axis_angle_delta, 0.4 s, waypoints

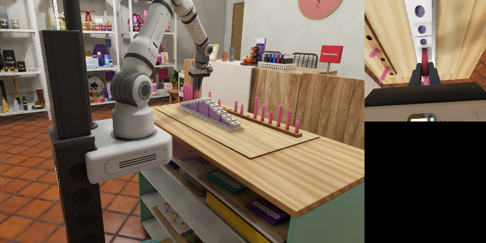R 544 310 154, 1 30 -95, -100 1 0, 15. Base. Camera -245 -820 409, 50 81 -31, 85 -52 1

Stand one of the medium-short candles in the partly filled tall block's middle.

position: 0.0 0.0 -1.1; rotation: 0.23 -0.79 -0.57 0.2; gripper: 0.9
base: 0.0 0.0 0.0
